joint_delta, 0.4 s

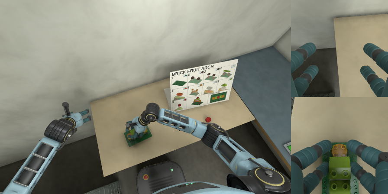R joints 40 8 -58 90 -119 77 -130, 401 128 907, -11 57 -82, 98 18 0, 19, tips 19 -18 131, 19 18 131, -19 21 132, -19 -21 132. L joints 66 83 -71 118 -116 59 -50, 523 361 1018, 57 0 -82, 0 -100 0, 63, tips 19 40 131, 19 -40 131, -19 -40 131, -19 40 131. Torso joints 746. Base. Camera 205 72 1708, 44 -8 -89, -24 -97 -3

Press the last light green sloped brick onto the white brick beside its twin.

R493506498499497492499501t500499499i500500500m500477491r500523491 L500500500500500500500501t500500500i500500500m500500500r500500500 B500500500
